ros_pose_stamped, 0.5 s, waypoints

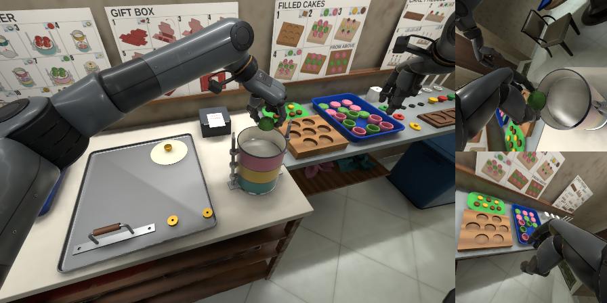R 521 -474 260, 0 -1 -100, 86 -51 0, 42, tips 17 18 124, 26 76 125, 6 76 125, -13 40 67. L 559 -173 210, 20 -15 -97, 42 91 -5, 23, tips 16 -19 123, 26 -74 125, 6 -44 68, -13 -41 60. Base. Head -7 43. Camera 132 -13 511, 72 -9 -69, -12 -99 0
right_pose: {position: {x: 0.5212, y: -0.4742, z: 0.2604}, orientation: {x: 0.868, y: 0.496, z: -0.001, w: 0.003}}
right_gripper: {position: 0.0420}
right_thumb: {thumb_x: 0.0168, thumb_y: 0.0176, thumb_z: 0.1235}
right_index: {index_x: 0.0262, index_y: 0.0760, index_z: 0.1248}
right_middle: {middle_x: 0.0056, middle_y: 0.0761, middle_z: 0.1246}
right_ring: {ring_x: -0.0131, ring_y: 0.0404, ring_z: 0.0667}
left_pose: {position: {x: 0.5591, y: -0.1735, z: 0.2102}, orientation: {x: 0.211, y: 0.969, z: -0.051, w: 0.115}}
left_gripper: {position: 0.0235}
left_thumb: {thumb_x: 0.0163, thumb_y: -0.0191, thumb_z: 0.1231}
left_index: {index_x: 0.0260, index_y: -0.0739, index_z: 0.1246}
left_middle: {middle_x: 0.0056, middle_y: -0.0444, middle_z: 0.0683}
left_ring: {ring_x: -0.0133, ring_y: -0.0413, ring_z: 0.0604}
base: {forward: 0.0000, left: 0.0000, turn_left: 0.000}
head: {pan: -0.122, tilt: 0.759}

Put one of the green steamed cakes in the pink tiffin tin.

right_pose: {position: {x: 0.5214, y: -0.4722, z: 0.2612}, orientation: {x: 0.868, y: 0.497, z: -0.001, w: 0.003}}
right_gripper: {position: 0.0417}
right_thumb: {thumb_x: 0.0169, thumb_y: 0.0174, thumb_z: 0.1235}
right_index: {index_x: 0.0261, index_y: 0.0759, index_z: 0.1244}
right_middle: {middle_x: 0.0056, middle_y: 0.0761, middle_z: 0.1242}
right_ring: {ring_x: -0.0131, ring_y: 0.0404, ring_z: 0.0671}
left_pose: {position: {x: 0.5589, y: -0.1743, z: 0.1888}, orientation: {x: 0.209, y: 0.969, z: -0.054, w: 0.118}}
left_gripper: {position: 0.0090}
left_thumb: {thumb_x: 0.0172, thumb_y: -0.0219, thumb_z: 0.1231}
left_index: {index_x: 0.0261, index_y: -0.0710, index_z: 0.1240}
left_middle: {middle_x: 0.0056, middle_y: -0.0439, middle_z: 0.0687}
left_ring: {ring_x: -0.0132, ring_y: -0.0408, ring_z: 0.0607}
base: {forward: 0.0000, left: 0.0000, turn_left: 0.001}
